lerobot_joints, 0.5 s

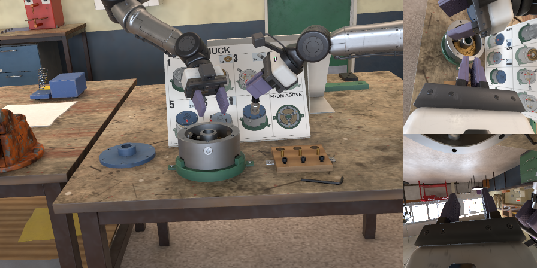R joints 64 42 -103 112 -163 33 -126, 486 -74 186, 50 57 -65, -77 63 -4, 46. L joints 51 38 -85 116 -124 33 20, 408 -2 216, 16 -78 -61, -86 -41 30, 9. Torso joints 518. Base. Camera 1381 437 499, -80 -49 -34, -50 86 -7
{"right_j1.pos": 64.4, "right_j2.pos": 41.9, "right_j3.pos": -102.9, "right_j4.pos": 111.9, "right_j5.pos": -163.1, "right_j6.pos": 32.9, "right_j7.pos": -125.6, "right_grip.pos": 49, "left_j1.pos": 51.0, "left_j2.pos": 38.5, "left_j3.pos": -84.7, "left_j4.pos": 116.0, "left_j5.pos": -124.1, "left_j6.pos": 33.2, "left_j7.pos": 19.9, "left_grip.pos": 9, "t1.pos": 518.2, "forward.pos": 0.0, "left.pos": 0.0, "turn_left.pos": 0.0}

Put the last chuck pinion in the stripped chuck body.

{"right_j1.pos": 52.1, "right_j2.pos": 45.2, "right_j3.pos": -91.1, "right_j4.pos": 110.4, "right_j5.pos": -163.2, "right_j6.pos": 21.4, "right_j7.pos": -136.6, "right_grip.pos": 49, "left_j1.pos": 49.3, "left_j2.pos": 31.8, "left_j3.pos": -74.4, "left_j4.pos": 102.5, "left_j5.pos": -123.1, "left_j6.pos": 32.5, "left_j7.pos": 35.2, "left_grip.pos": 0, "t1.pos": 517.8, "forward.pos": -0.1, "left.pos": 0.0, "turn_left.pos": 0.0}
